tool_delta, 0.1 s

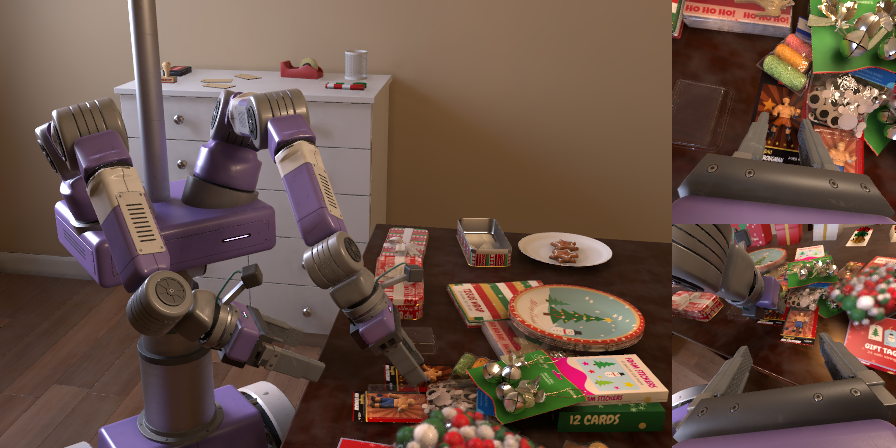R -48 554 977, 83 49 28, 32 0 -95, 94. L 124 629 1061, 57 82 -1, -2 0 -100, 42. Camera 1409, 0 34 94, 100 0 0

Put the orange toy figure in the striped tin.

R500500500500500500500 L500500500500500500495
